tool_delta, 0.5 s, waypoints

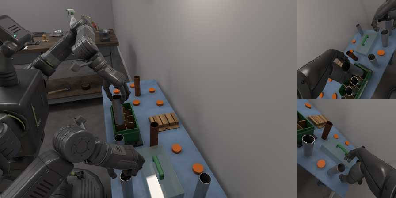R -74 488 312, 0 100 0, 91 0 42, 51, tips 15 13 124, 24 80 126, 6 80 125, -10 41 66, -22 39 59. L -128 405 577, 2 100 -1, -97 2 25, 30, tips 14 -25 124, 24 -71 125, 6 -69 124, -10 -42 56, -22 -42 51. Base. Camera 659, 0 57 82, 100 0 0

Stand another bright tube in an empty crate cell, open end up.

R500500500500500500501t500499500m500500500r500500500l501500500 L498502575500503500486t502482495i499511498m500507498r499500500l500500500 B500500500
